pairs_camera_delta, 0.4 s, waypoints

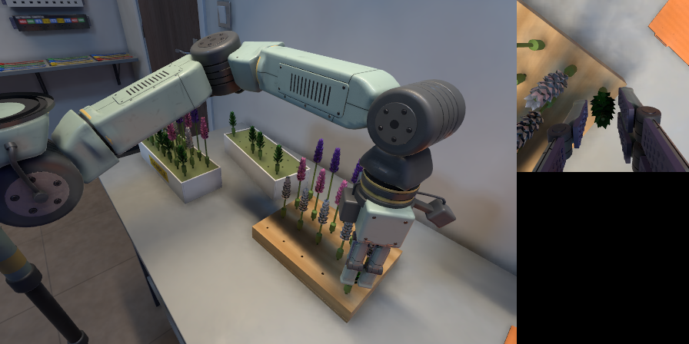R 153 145 408, -3 82 57, -20 55 -81, 30. Base. Camera 461, 2 -82 -56

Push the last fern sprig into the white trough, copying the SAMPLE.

position x=+0 y=+0 z=+0 rotation rx=-0.1 ry=+0.3 rz=-0.4 grip=-14
